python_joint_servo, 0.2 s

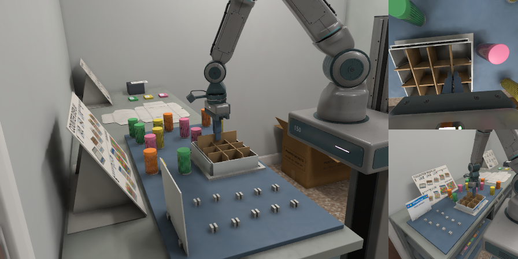R joints 27 31 1 126 0 23 -25, 419 -178 86, 0 0 -100, -3 -100 0, 2. Torso joints 612. Camera 827 777 467, -30 -90 -32, -94 34 -5
arm.servo_j([0.474, 0.547, 0.013, 2.195, -0.007, 0.401, -0.429])
arm.gripper.move(0.002)
torso.move(0.612)

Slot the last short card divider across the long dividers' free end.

arm.servo_j([0.473, 0.586, 0.012, 2.194, -0.007, 0.363, -0.428])
arm.gripper.move(0.000)
